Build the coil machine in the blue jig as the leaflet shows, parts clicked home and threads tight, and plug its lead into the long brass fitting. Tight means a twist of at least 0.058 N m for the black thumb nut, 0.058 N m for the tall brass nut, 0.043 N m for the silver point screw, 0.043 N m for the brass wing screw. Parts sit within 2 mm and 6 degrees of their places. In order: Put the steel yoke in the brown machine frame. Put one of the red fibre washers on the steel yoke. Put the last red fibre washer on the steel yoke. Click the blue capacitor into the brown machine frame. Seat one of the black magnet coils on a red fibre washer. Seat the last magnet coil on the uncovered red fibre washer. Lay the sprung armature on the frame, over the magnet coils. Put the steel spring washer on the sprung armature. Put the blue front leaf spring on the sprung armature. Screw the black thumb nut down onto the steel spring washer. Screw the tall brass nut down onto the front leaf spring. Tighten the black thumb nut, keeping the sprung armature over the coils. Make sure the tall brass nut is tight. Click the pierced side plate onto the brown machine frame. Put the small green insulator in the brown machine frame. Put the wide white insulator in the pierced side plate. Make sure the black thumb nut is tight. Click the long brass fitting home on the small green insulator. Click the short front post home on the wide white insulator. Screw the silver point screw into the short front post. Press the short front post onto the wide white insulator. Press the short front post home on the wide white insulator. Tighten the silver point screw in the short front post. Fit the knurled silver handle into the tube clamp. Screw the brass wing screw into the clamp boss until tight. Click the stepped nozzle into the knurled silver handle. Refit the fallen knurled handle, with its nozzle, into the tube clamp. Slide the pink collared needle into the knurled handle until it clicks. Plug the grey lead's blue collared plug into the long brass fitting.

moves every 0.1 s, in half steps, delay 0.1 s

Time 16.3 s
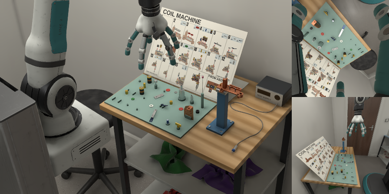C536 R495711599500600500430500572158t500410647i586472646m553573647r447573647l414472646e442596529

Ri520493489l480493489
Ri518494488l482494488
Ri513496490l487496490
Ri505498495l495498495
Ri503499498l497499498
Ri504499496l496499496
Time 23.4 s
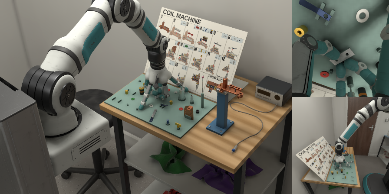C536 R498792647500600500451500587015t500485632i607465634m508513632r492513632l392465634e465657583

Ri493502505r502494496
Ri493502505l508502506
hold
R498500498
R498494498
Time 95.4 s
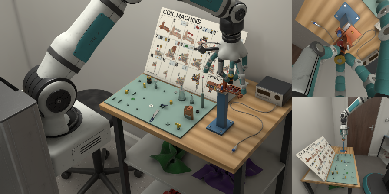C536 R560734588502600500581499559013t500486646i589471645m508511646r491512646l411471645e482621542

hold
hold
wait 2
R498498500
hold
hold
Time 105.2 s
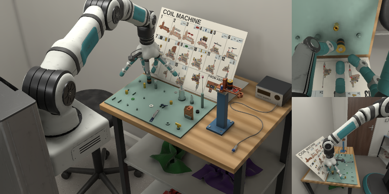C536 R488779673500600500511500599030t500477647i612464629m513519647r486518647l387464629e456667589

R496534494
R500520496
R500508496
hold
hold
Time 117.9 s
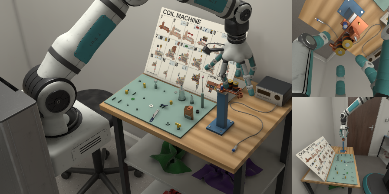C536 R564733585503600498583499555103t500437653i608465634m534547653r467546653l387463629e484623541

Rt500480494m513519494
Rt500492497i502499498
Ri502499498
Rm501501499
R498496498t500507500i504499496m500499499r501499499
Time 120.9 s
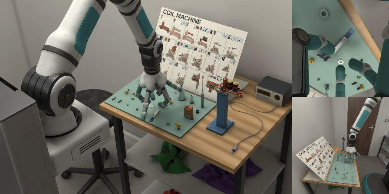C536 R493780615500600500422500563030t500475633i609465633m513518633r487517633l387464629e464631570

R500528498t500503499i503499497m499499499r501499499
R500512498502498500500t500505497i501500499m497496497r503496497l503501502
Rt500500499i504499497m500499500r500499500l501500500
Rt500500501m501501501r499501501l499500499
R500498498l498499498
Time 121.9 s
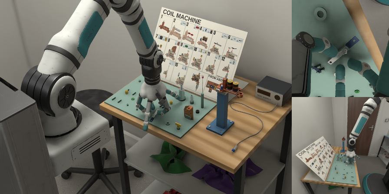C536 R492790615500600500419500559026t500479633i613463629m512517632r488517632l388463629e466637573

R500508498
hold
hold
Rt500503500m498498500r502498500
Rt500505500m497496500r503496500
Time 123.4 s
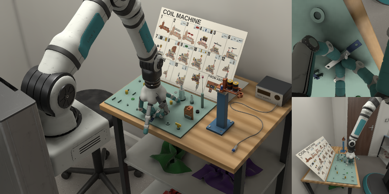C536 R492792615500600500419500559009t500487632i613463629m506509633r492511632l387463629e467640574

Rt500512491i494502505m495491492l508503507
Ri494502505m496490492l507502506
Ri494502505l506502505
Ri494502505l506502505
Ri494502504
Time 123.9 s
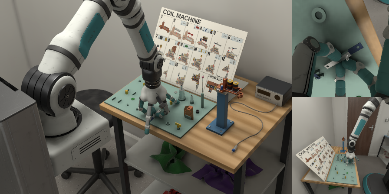C536 R493792616501600501419500559008t500488632i603466638m505510632r492511632l394465635e467640574

R498496496
R498490496
R498478496i496501502m497489491l506502504
R500462498i495502503r506490492
R507442486500508500500
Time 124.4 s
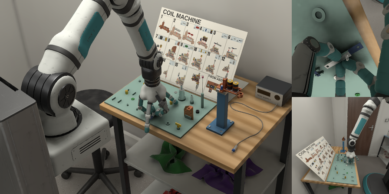C536 R492788615500600500419500559008t500488632i596469642m505510632r492511632l400467640e466636573

R518426463500520502500i496502502m497489492l505502503
R530416442500536502500
R540412431500550502500i497501501l506502503
R552412433500560502500i497501501l504501502
R564414442500566502500m498488491l504501502
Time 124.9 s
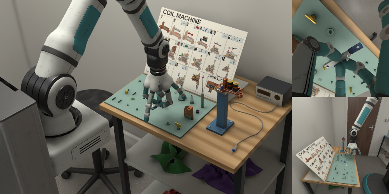C536 R499769603499600501440499580008t500488632i591471644m505510633r493511632l406469643e466622561

R577418451500572502500l504501502
R588422460502576500500
R594426468502576500500
R597428474502576500500
R599430480502574500500
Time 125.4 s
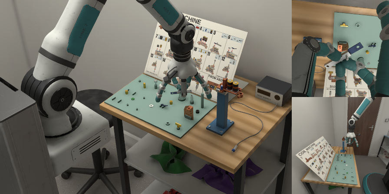C536 R524746592500600504512496599008t500488632i589471645m505510632r493510632l410470645e468612543

R601434482500570500500
R603438483500562500500
R605440483502554500500
R603452483502542498500
R597468484500524498500m499487491r505489491
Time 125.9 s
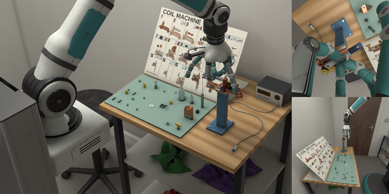C536 R549731588502600505559495581008t500488632i589471645m506510632r493510632l410471645e474614539

R575494487500510498500
R542518493
R512524497
hold
R498500498
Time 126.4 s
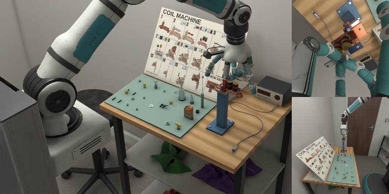C536 R563733586503600504565495576008t500488632i589471645m506510632r493510632l410471645e483621540

hold
hold
R502500500500500502500
R502504502500500504500
Rm500487491r504489491
R498504498
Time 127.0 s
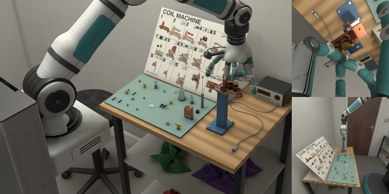C536 R563734586501600504565496576008t500488632i589471645m506510632r493510632l410471645e484622540

R498502498
R498502498
R500502498
R500502498
hold
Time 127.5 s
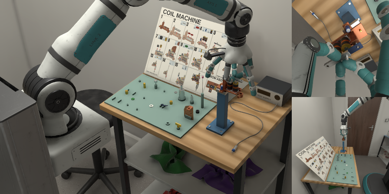C536 R563735586501600504565496576008t500488632i589471645m506510632r493510632l410471645e484623540

hold
R498498498t500511492m501486492
hold
hold
R498502498
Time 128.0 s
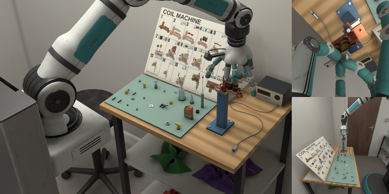C536 R563735587501600504565496576008t500488633i589471645m506510633r493510632l410471645e484623540

R498504498
R498504498
R498504498
R498506498m502486491r503489492
R498506498
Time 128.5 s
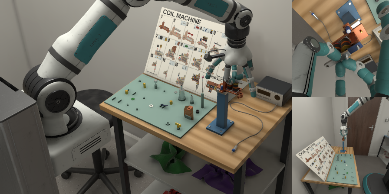C536 R563736587501600504565496576008t500488633i589471645m506510633r493510632l410471645e485623540

hold
hold
Rt500506496m499494496r501494496
Rt500499500m500499500r500499500
Rm500501500r500501500
Rt500499500m501501500r499501500
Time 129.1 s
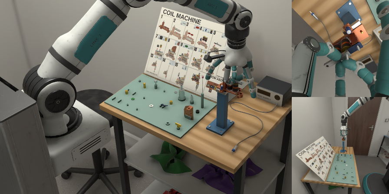C536 R563737587501600504565496576008t500487633i589471645m506510633r493510632l410471645e485624541

Rt500499500m501501500
R500500498t500498500m501501500r499501500
Rt500496500m503503500r498503500
Rt500496500m503504500r499502500
Rt500498500i508497496l492498496
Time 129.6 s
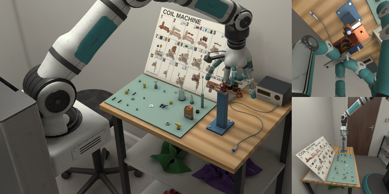C536 R563737587501600504565496576015t500484633i589471645m508512633r491512632l410471645e485624541

Ri513496492m501501500l487496492
Ri513496492l487496492
Ri513496491l487496491
Ri509497494l489497492
Ri507497495l491497493
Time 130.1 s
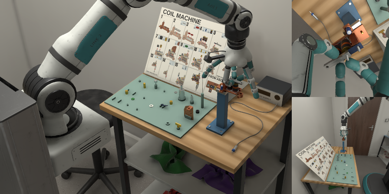C536 R563737586501600504565496576018t500483633i605466635m510514633r491513632l395466635e485624541

Ri506498495
R494486502t500499500m501501500r499502501
R485466509l499500498
R462464527
R431486551r499501500l498499498
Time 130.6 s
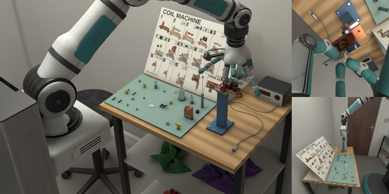C536 R561733588501600504565496576020t500482633i612464630m510515633r490514633l389464631e481620541

R412504572l496499496
R411506586l496499496
R420498593500498502500
R426492597500494502500l497499497
R432488601498488500500
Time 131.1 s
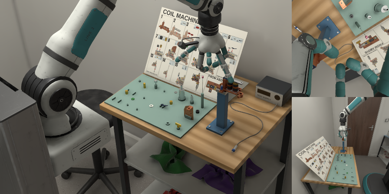C536 R540733610501600504564496577021t500482633i612464630m511515633r489515633l390464631e472619550

R434486602498482500500
R436496602498480502500
R440516600498478502500l498499498
R448546590498480500500
R457576573498484500500
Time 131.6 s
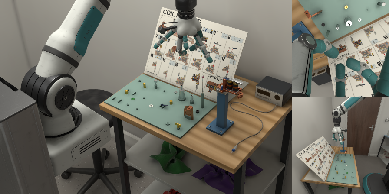C536 R523734638500600501550499587021t500482633i612464629m511515633r489515633l388464630e468628565

R467598554500490500500l500500499
R476610538
R484616525502498500500
R489620517l497499497
R495616508l496499496
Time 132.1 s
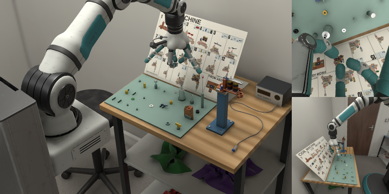C536 R516759650500600499544501590021t500482633i612464629m511515633r489515633l390464632e469644576

R496608502l496499496
R498588500l496499496
R500562498
R500534498
hold
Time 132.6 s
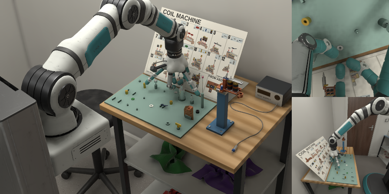C536 R515785652500600500544500590021t500482633i612464629m511515633r489515633l389464631e471663581

hold
hold
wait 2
R502498496
hold
hold
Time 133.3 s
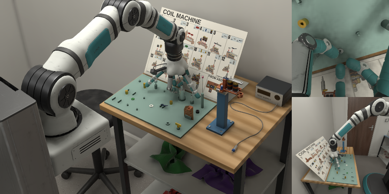C536 R515787652500600500544500590021t500482633i612464629m511515633r489515633l389464631e471664581

hold
R498514498
R498528498
R498528496
R500516498
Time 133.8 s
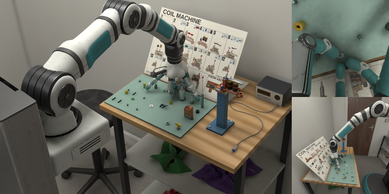C536 R515792651500600500544500590021t500482633i612464629m511515633r489515633l389464631e472667582

R500506498
hold
hold
Rt500503500m498497500r502497500l498499498
Rt500505500m497496500r503496500
Rm497496500
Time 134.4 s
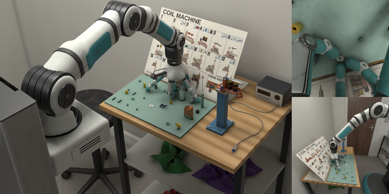C536 R515792652500600500544500590016t500484632i612464629m509513633r491513633l388464631e472668582

Rt500505500m497496500r503496500
Rt500505500m497496500r503496500
Rt500505500m497496500r503496500
Rt500503500m499498500r502498500
Rt500502498i499500501m499499498r501499498l500500499
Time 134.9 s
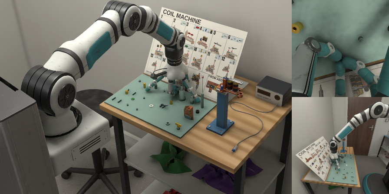C536 R515792652500600500544500590007t500489633i612464629m507509634r493509634l388464630e472668582

Rt500504496i495501504m498497496r502497496l503501502
Ri494502505l506502505
Ri494502505l506502505
Ri494502505r502497498l506502504
Ri494502505l506502504
hold
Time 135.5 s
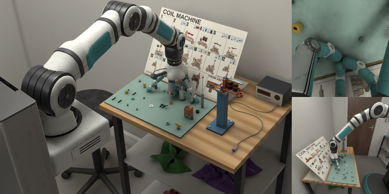C536 R515792651501600500544500590007t500489633i607465634m507509633r493510633l395466636e472668582

Ri494502505l505501504
R498498498
R498492498
R500480498t500504496i494502505l504501503
R500464498i494502504m498497498
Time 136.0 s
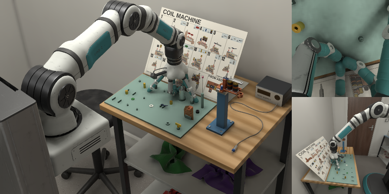C536 R515791652500600500544500590007t500489633i604466637m507509633r493510633l398467638e471667582

R500440494
R501416486500504500500
R504404468500506500500
R504408438500508500500
R506424411500512502500
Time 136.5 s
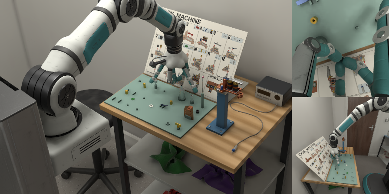C536 R515772647501600500547499589007t500490632i594470644m507509633r493510633l400467640e470646576

R509440395500514502500
R517452389498514500500
R525454388498514500500
R537450395498514500500
R552444406498514500500
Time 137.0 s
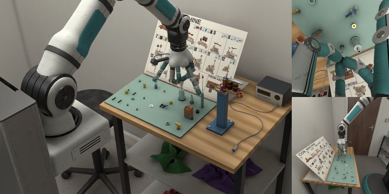C536 R519759622501600501556499583007t500490632i594470644m507509633r493510633l400467640e470628563

R565440420498512502500
R576436431500510502500i506498496m497497497r503498498
R582434441500508500500
R587432446
R585438452
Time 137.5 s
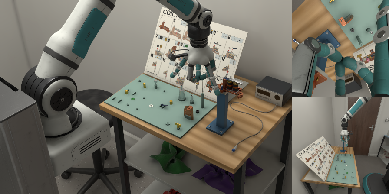C536 R539741601500600501565499576007t500490631i596469643m507509633r493510633l400467640e475619547

R581444457
R564464466
R541488477
R519502487
hold
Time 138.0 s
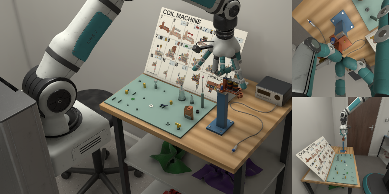C536 R555732592500600500565500576007t500490631i596469642m507509633r493510633l400467640e480621543

hold
hold
R498500498
Rt500503498m496497496
R500502500
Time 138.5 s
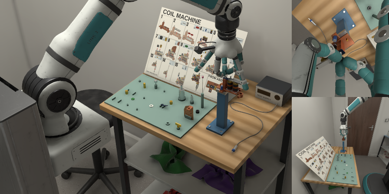C536 R556733592500600500565500576007t500490631i596469642m507510633r493510633l400467640e480621543

R500506500
R500506500
R498504500
R498502498
R498502498
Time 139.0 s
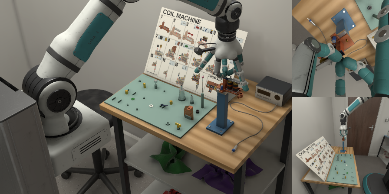C536 R556734592500600500565500576007t500490632i596469642m507510633r493510633l400467640e481621543

R500502498
R500500498
hold
hold
hold
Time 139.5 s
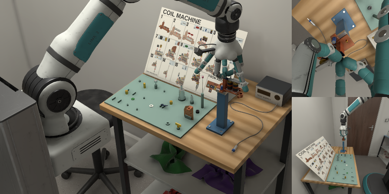C536 R556734592500600500565500576007t500490632i596469642m507510632r493510633l400467640e481622543

hold
R498500498
hold
Rr503496497
hold
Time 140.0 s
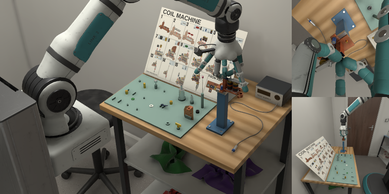C536 R556735592500600500565500576007t500490632i596469642m507510632r493510633l400467640e481622543

hold
R498500498
R498502498
R498504498
R500506498
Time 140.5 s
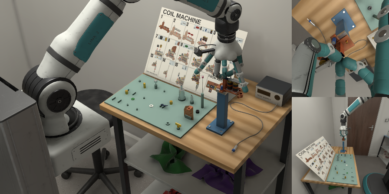C536 R556735592500600500565500576007t500490632i596469642m507509632r493510633l400467640e481622544

R500506498m497498498r503496496
R498504498
R498502498
hold
hold
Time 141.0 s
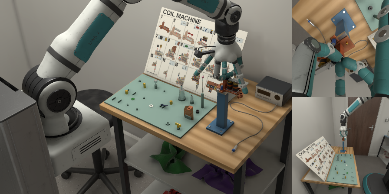C536 R556737592500600500565500576007t500489632i596469642m507509632r493510633l400467640e481622544

hold
Rt500502498i502499499m499499499r502498498
Rt500501500i501500500m500499500r501500500
Rt500499500m500501500r500501500
Rm501501500r499501500
Rt500498500m501502500
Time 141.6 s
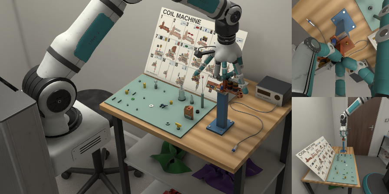C536 R556737592500600500565500576007t500489632i597469642m507509632r492510633l400467640e481622544

Rt500497500i502499499r499502500l499500499
Rt500495500i503499498m502504500r497505501
Rl498499499
Rm503503501r497505501l497499498
Rm501501500r497504501
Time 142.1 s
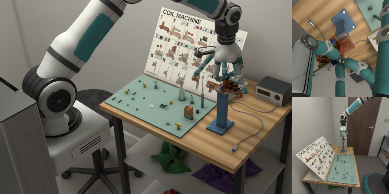C536 R555737592500600500565500576016t500484632i598468641m509513632r490513632l401468641e481622544

hold
Ri501499499l499500499
Ri508497494r501499500l494498495
Ri511496492m500500501r502498500l492497493
Ri511497491
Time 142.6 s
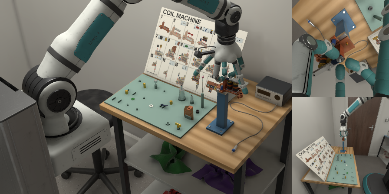C536 R556737592500600500565500576019t500483632i602467638m510514632r488516633l399467639e482622544

R494488502i507498493r501498500
R483472509i504499497l496499496
R459482525500502500500i506498494l495499496
R433518542500504500500i504499496
R415552554500506500500i503499497
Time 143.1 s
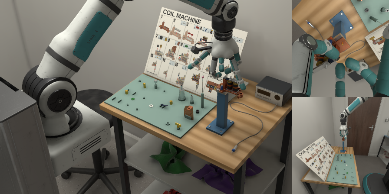C536 R552734595500600500565500576018t500483632i610465632m510514633r490514633l395466636e479620544

R411568556500506500500l496499497
R413572554500508500500l496499497
R415572554500508500500l496499496
R415574552502508500500l497499497
R417576551502508500500l496499496
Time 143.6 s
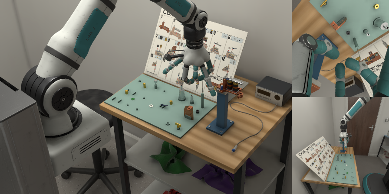C536 R527753611500600499571500571018t500483632i613464629m510514633r490514633l390465632e472624558

R419578549500508500500l496499496
R421580549500506500500
R427580545502506502500l496498496
R436580538502506502500
R454570527502504500500
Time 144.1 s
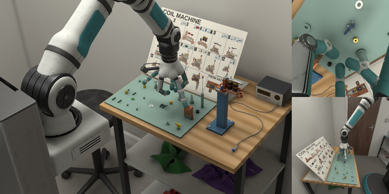C536 R506775625500600499575500566018t500483632i613464629m510514633r490514633l389464631e468636571

R475552514l499500499
R490530505
R498512498
hold
Rl498499498
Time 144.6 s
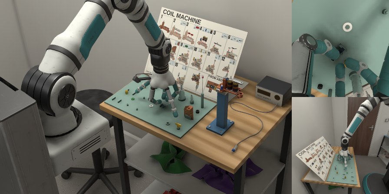C536 R501785628500600500576500565018t500483632i613464629m510514633r490514633l389464631e468642575

R500498498
R500508498500502500500
R500522498l499500499
R500528498500502500500
R500522498
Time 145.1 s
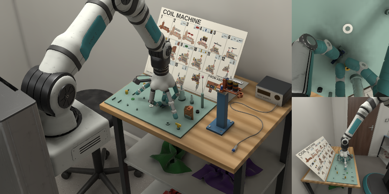C536 R501789628500600499577500564018t500483632i613464629m510514633r490514633l387463629e468644576

R500512498
hold
Rm501501501
Rt500499501
hold
Rt500502501m499498501r502497500
Rt500504501m498497501r503496500
Rt500499501r503496500
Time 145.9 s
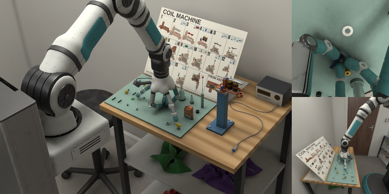C536 R501791629500600500577500564014t500485632i613464629m508512632r491512633l387463629e469646577

Rm497497501r501500500
Rm497497501r500500499
Rm497497501r500501499
Rm498497501
Rm497496502
